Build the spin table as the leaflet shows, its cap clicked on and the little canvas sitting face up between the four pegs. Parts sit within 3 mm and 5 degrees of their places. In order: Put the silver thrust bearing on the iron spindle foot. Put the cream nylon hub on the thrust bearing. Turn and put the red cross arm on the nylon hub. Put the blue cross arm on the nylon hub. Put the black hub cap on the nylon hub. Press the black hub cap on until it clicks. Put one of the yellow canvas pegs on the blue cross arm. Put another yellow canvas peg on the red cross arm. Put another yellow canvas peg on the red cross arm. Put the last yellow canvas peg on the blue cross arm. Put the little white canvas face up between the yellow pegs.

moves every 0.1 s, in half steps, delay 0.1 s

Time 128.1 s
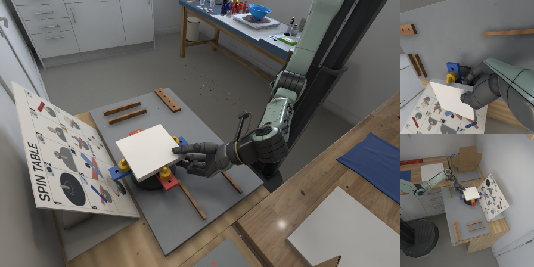C545 R495616341401506509507599514012t520541648i530575648m507571650r487551567e588588403

hold
hold
R500500500
hold
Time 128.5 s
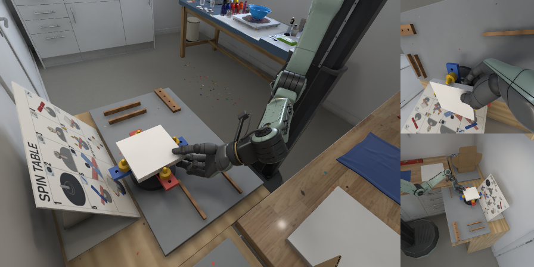C545 R495616341401506509508599514012t520541648i530575648m507571650r487551567e588587403

R499500502500502500500
R499498502
R500498500500502500500
R502500501
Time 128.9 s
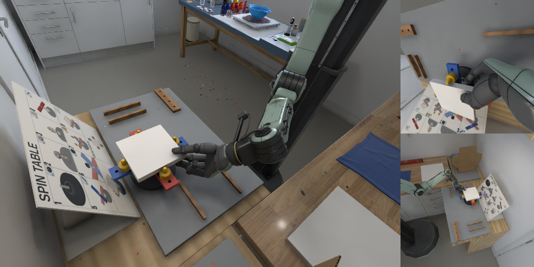C545 R495616341401506510508599514012t520541648i530575648m507571650r487551567e587587403

hold
hold
R500500500
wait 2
R499498502
R499498502500502500500
